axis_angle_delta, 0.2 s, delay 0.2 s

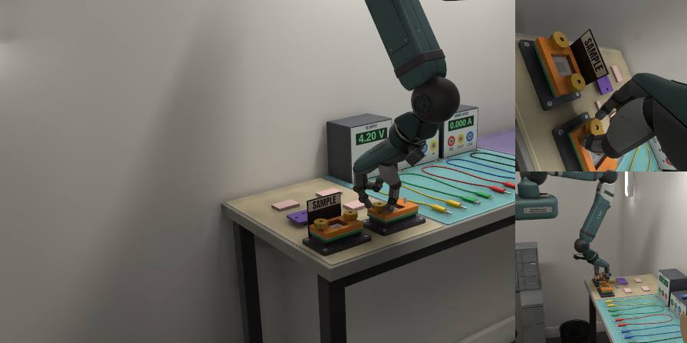R 382 32 52, 7 -20 -98, 94 35 0, 15, tips 15 25 124, 15 68 126, 6 43 74. Camera -325 759 430, 80 -52 -29, -56 -82 -8

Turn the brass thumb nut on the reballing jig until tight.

position: 0.0 -0.1 0.0; gripper: 1.1; thumb: 0.0 0.5 0.0; index: 0.0 -0.5 0.0; middle: 0.0 0.0 0.0
